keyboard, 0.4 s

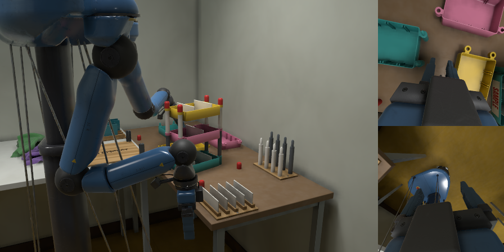R -3 539 872, 7 100 0, -1 0 -100, 94. L -47 519 1889, 44 87 23, 46 0 -89, 30. Base. Camera 636, 0 27 96, 100 1 0

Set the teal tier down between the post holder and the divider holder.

B 3 16 0.0
